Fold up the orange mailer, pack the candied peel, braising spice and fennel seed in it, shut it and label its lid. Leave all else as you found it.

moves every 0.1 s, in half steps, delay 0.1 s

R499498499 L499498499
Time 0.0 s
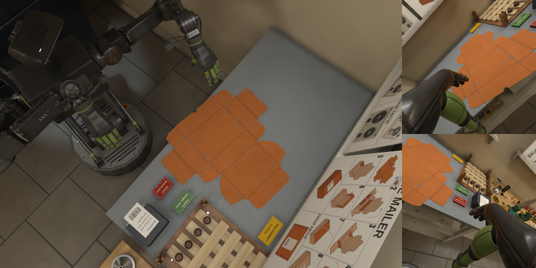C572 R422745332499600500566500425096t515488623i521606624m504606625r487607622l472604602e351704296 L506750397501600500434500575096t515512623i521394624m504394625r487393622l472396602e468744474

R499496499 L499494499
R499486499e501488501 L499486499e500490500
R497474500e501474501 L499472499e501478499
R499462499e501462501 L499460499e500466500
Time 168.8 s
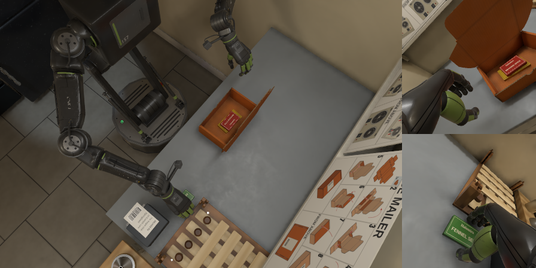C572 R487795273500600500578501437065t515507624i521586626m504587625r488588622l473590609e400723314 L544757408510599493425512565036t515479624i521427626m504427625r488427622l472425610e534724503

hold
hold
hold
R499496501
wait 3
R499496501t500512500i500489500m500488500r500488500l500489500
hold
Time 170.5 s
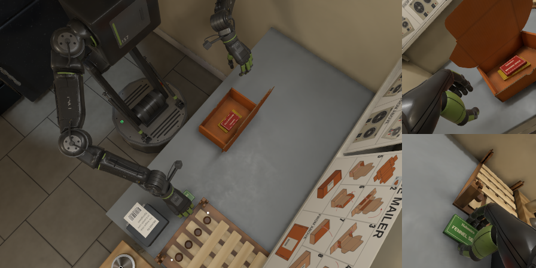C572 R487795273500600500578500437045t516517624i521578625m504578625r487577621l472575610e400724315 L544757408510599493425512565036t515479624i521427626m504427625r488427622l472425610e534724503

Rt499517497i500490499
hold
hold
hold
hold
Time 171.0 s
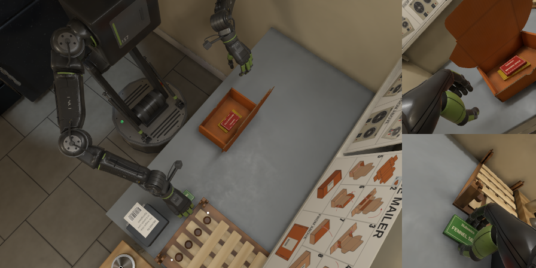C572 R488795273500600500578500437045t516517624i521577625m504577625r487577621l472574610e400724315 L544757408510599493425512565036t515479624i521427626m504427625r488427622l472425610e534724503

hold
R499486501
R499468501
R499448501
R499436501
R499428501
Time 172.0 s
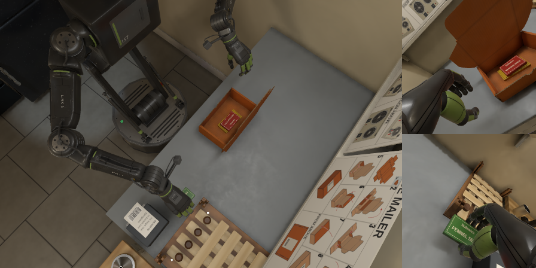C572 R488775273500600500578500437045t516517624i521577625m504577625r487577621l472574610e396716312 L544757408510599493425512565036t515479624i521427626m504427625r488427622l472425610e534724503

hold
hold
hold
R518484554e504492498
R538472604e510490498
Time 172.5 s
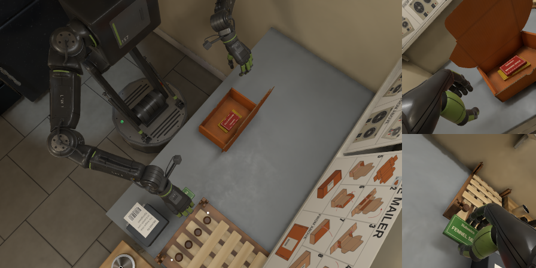C572 R488775274500600500577500437045t515517624i521577625m504577625r487577621l472574610e396716312 L544757408510599493425512565036t515479624i521427626m504427625r488427622l472425610e534724503

R548464626
R548466626500498500500
R550468626
R550472623
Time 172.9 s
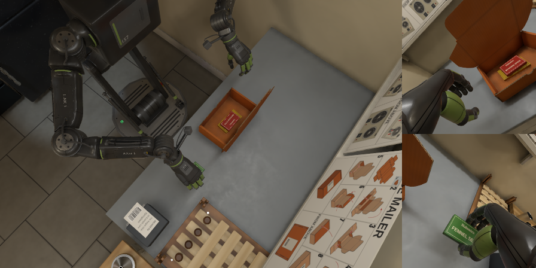C572 R498768300500600500578500438045t515517624i521577625m504577625r487577621l472574610e400715312 L544757408510599493425512565036t515479624i521427626m504427625r488427622l472425610e534724503

R559482620e579504514
R567494617e595506523
R571500615e599512533
R571502615e600512542
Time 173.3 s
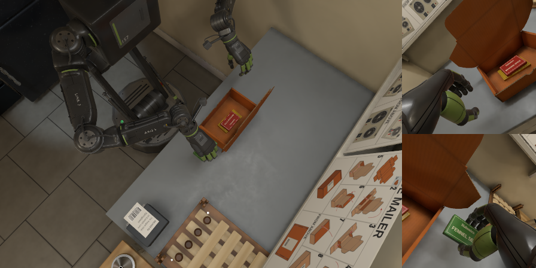C572 R511765326500600500578500438045t515517624i521577625m504577625r487577621l472574610e416716315 L544757408510599493425512565036t515479624i521427626m504427625r488427622l472425610e534724503

R570500614e602510551
R571502612e599510560
R572516605e594512569
R573534593
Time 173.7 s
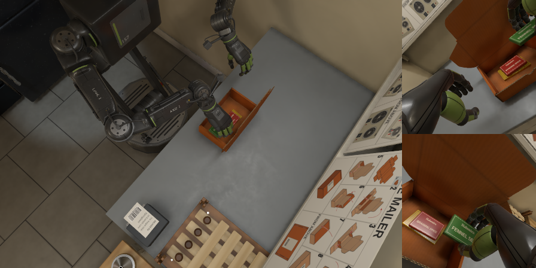C572 R527766350500600500578500438045t515517624i521577625m504577625r487577621l472574610e437719326 L544758408510599493425512565036t515479624i521427626m504427625r488427622l472425610e534725503

R561566566
R546590542
R522582517t498517497
R504556504
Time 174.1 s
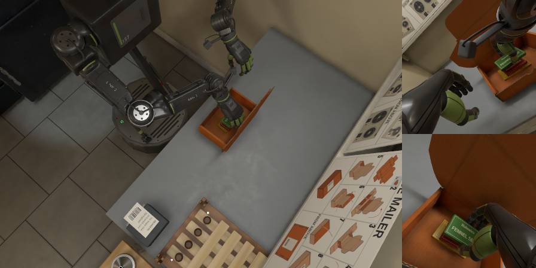C572 R540781363499600500578501438045t515517624i521577625m504577625r487577621l472574610e451725341 L545758408510599493425512565036t515479624i521427626m504427625r488427622l472425610e534725503

R497528497
hold
hold
hold
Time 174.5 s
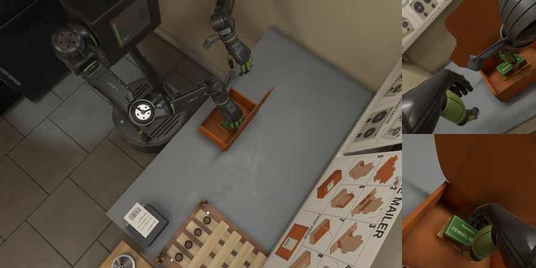C572 R540787363500600500578500438045t514517624i521577625m504577625r487577621l472574610e451729344 L544757408510599493425513565036t515479624i521427626m504427625r488427622l472425610e534725503

hold
R497498497t501517497i499491499r501497500
R496498496 L496498499
hold
hold
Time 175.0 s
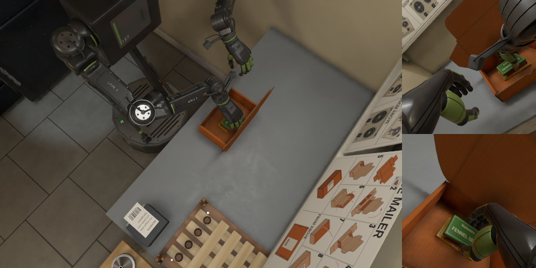C572 R540787363500600500578500438045t514517624i521577626m504577625r488577622l472574610e451729344 L544757408510599493425512565036t515479624i521427626m504427625r488427622l472425610e534725503

hold
Rt500509499i500495500m500497500r500499500 L524464468487482515500t500508500i500493500m500492500r500492500l501492500
Rt499500500i500499500m500499500r499500500 L553432435472464528500
Rt500498500i500502500m500502500r500502500l500502500 L565418419466456534500
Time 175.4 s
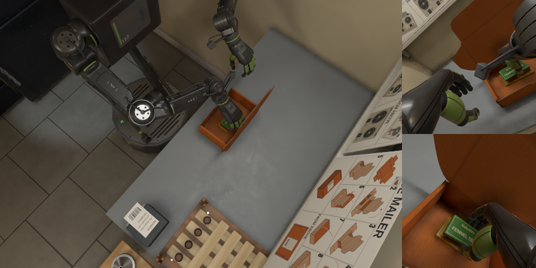C572 R540787363500600500578500438046t515517624i521577626m504578625r488577622l472574610e451729344 L548753403504599486419511557044t515482624i521424626m504423625r488423622l472421610e535725500

R499492499t500496500i500504500m500504500r500504500l500505500 L563420422468456533500l500498499
R494460500t500492500i500509500m500509500r501508500l500513500e504478490 L561418423468456533500
R490424502i500507500m500506500r500507500e503460479 L561426423468458530500
R474398493504504496500t500496500i500503500r500504500e488456462 L561458412477470520500
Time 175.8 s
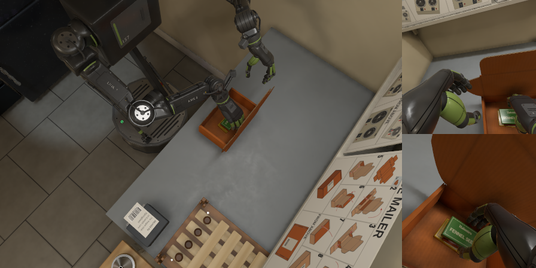C572 R540782363500600500578500438059t514510624i521584626m504584625r488583622l472584610e451728343 L561736385487591461404498527052t515486624i521420626m504419625r488419622l473417609e539726483

R456386477510512492500 L557494406489484509500
R451384450518524484500 L534506436496494502500
R452388430526532475500 L509504475
R454390423531538471500e432482441
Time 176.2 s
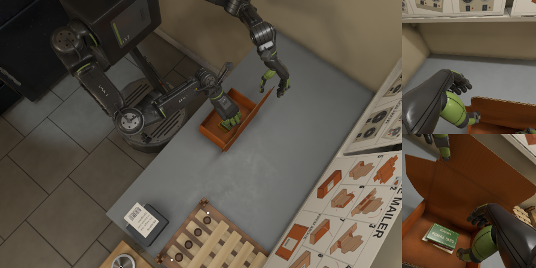C572 R532758356510599509570499429063t514508624i521585626m504585625r488586622l472588610e445720332 L571734370484586452402492517052t515486624i521420626m504419625r488419622l473417609e540726465

R459392423531538471500e435480450
R474398412530538473500e446482462
R497414405528536474500e463486475 Le501494499
R543454420519524482500e507488501
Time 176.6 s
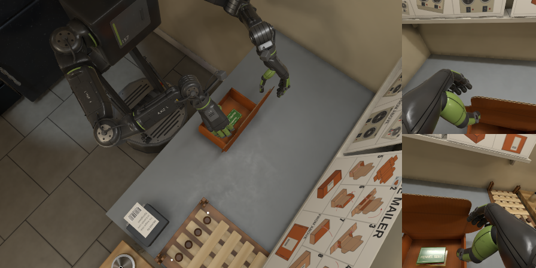C572 R527736339535591524548504412063t514508624i521585626m504585625r488586622l472588610e431716321 L571734370485586452402493517052t515486624i521420626m504419625r488419622l473417609e540726465

R576492445508512491500
R561506474
R524502495
R499498501499500499500
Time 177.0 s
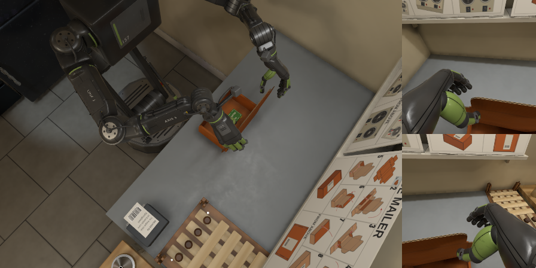C572 R539734328542587526540508409063t514508624i521585626m504585625r488586622l472588610e435714323 L572734370485586452402493517052t515486624i521420626m504419625r488419622l473417609e540725465

hold
hold
L499498499
R501500501
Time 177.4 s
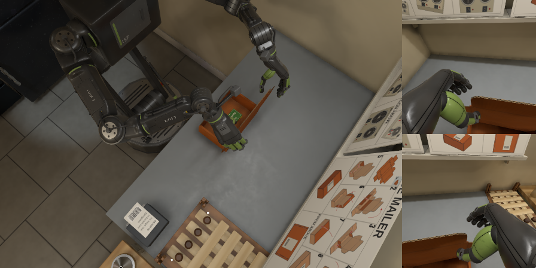C572 R538733328543587526540507409063t514508624i521585626m504585625r488586622l472588610e435714323 L571734370485586452402493517052t515486624i521420626m504419625r488419622l473417609e540725466

hold
hold
R496498502
hold
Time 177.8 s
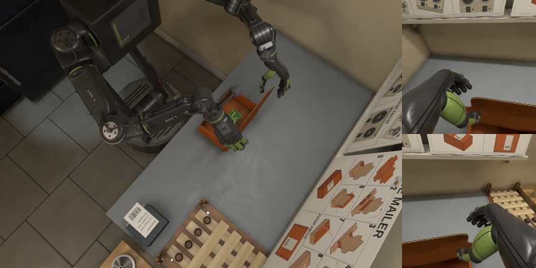C572 R539734329543587526541507409063t514508624i521585626m504585625r488586622l472588610e436714323 L571734370485586452402493517052t515486624i521420626m504419625r488419622l473417609e540725465

hold
R501528490504508501500t501505500i500497500m500495500r500495500l500496500 L507528498502492504500
R503558481507518504500 L517558496502484507500
R502570483512524505500l500497499 L514570496503478511500
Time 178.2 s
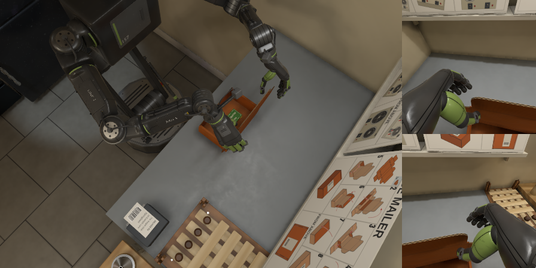C572 R539738327543586526537510407058t515510624i521584626m504583625r488583622l472585610e436715324 L572738370485586452401490513052t515486624i521420626m504419625r488419622l473417609e540726465

R499558489513530506500t500502500i500500499m500499500 L507556501505472515500
R491532498518536510500t500507499i500497499m500498499 L499530504507464519500
R486506504519540512500t501513498i500495499m500497499r500496500l500496500e532488518 L493506510507458522500
R488494505522544512500t500500501i500499500m500501500r499500500l500500501 L491494510507456522500
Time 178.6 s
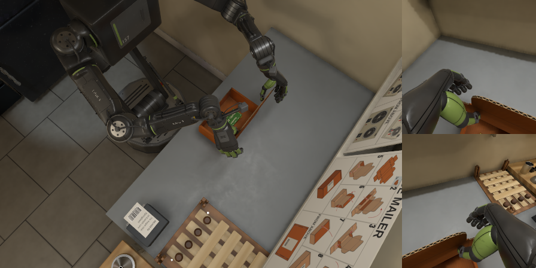C572 R539748325544586526513522403050t515515624i521581625m504580625r488581622l472583609e439720327 L574748370485586452403478490052t515486624i521420626m504419625r488419622l473417609e537730461

R489494503523544513500t500496501m500501501r500501500 L492494509508456524500
R489498506523544513500t501493501l500501500 L490498508508456524500
R488500511521544513500 L488498505508456524500
R490500520521540513500l499499500 L479498503507460522500l499502501e494486459
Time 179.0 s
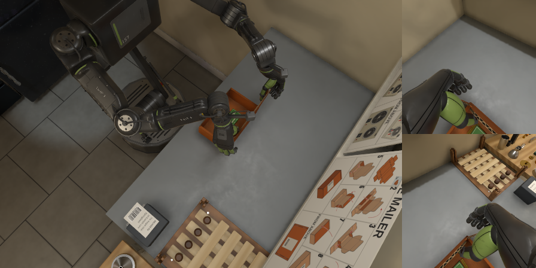C572 R537748326544586525479537410053t513513625i521580625m504580626r488581622l473584609e446717332 L573748372486586451417463459052t513487624i521420626m504419625r488419622l474416609e536729453

R492500533519534512500l499498500e530480524 L467498497507466519500t503499500e492488464
R496496553513522509500t503499500e525472517 L447494490506478514500t504500501l498503501e493492466
R499492564507510507500t501500500l499496501e522472514 L435490482506490511500l499504501e496488475
R500492548504502504500t500501500e516480512 L451492486l499505501e499488483
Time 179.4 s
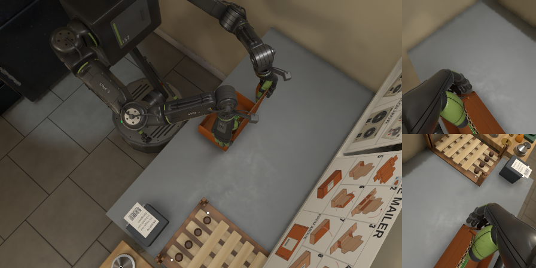C572 R536748334542587526458544421054t516511625i521580625m504580626r488583622l473584609e451713336 L565748371485587452433456441052t516486625i521420626m504419625r488417622l472415609e535727447

R497490519r500496500e506488503 L481492497t499500500r500504500e503490494
R484480488t499502500i500498500m500495499l500501500e488480481 L507480517m500505500r500505500l501500500e514480518
R469462469r500495499e470462462 L523462537r500505500l501498499e527460538
R467436471e471438463 L520436537m500503500r500505500e533434538
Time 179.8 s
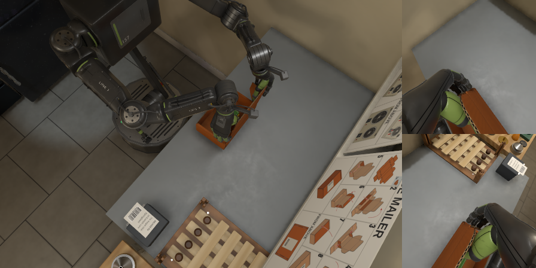C572 R534745335541587527457545422053t515513625i521581625m504581625r487582622l472583610e451710335 L563745373484587453434455440052t515487625i521420626m504419625r487418622l472418610e536724447

R472418486e482420475 L507418528m500501500r500501500e530418524
R480406498m500501500r500500501e488408489 L497406516m500499500e522410512
R486412504497496500500r500501501e493420499 L494412513500504500500m500499500r500498500e515416513
R493446507479484497500r500502500e494452500 L497446521496528496500e515438546
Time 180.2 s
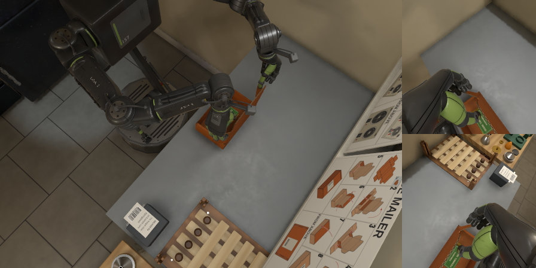C572 R529728332542587527457544421052t515513625i521580625m504580625r488580622l472583609e446694329 L565728378484587453433455441052t515487625i521420626m504420625r487420622l473417609e543708454

R496482510457470494500 L500482530490552491500e514470577
R498500511446464494500 L502500537487564488500e510500584
R498500511444462493500 L502500537485568487500e504512579
R496506510446462494500 L502500537486568485500
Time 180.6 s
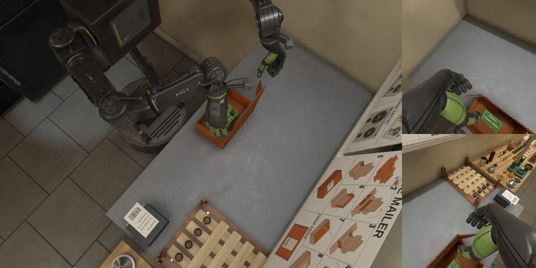C572 R529724333541591507478518404052t515514625i521580625m504580625r487581621l472583609e443686327 L565724384473585456413458473052t515487625i521420626m504420625r487419622l473417609e545700468

R496498507446462491500 L500494533486566485500
R495506506444464493500 L499500531488566486500
R495504509446464494500 L503500530485566487500
R496506510447462493500 L516502512485566487500
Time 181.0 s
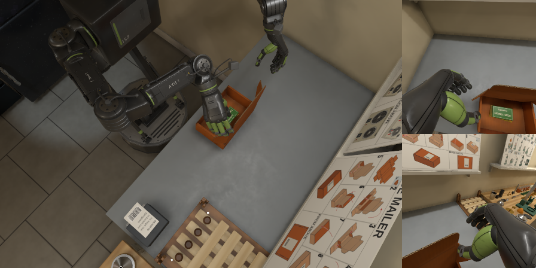C572 R529725335548585480509473404052t515514625i521580625m504580625r487581621l472583609e440684325 L565724393460585465409469529052t515487625i521420626m504420625r487419622l473417609e544705486

R502506513446462491500 L531502490486566485500
R519508520446462491500 L538502475488568484500
R536510529446464491500 L538504475488568484500
R544510535444464493500 L537506477486566485500
